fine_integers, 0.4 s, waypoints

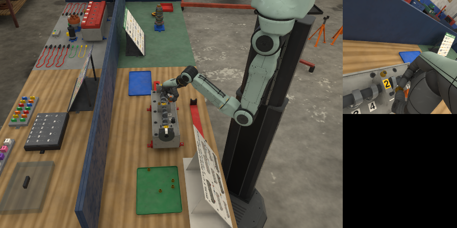R 90 -457 211, 1 0 -100, -24 -97 0, 0, tips 22 42 128, 24 69 130, 8 53 76, -14 51 67. Base. Camera 1145 248 1247, -62 -41 -67, -56 83 2
9037,-45690,21095,31183,-3730,113,15,2189,4181,12796,2438,6868,13047,845,5345,7615,-1363,5101,6720,0,0,0

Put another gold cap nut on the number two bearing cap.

9052,-45640,20355,31172,-3716,105,0,2336,4850,12459,2550,6130,12667,846,5298,7641,-1361,5104,6712,6,0,0
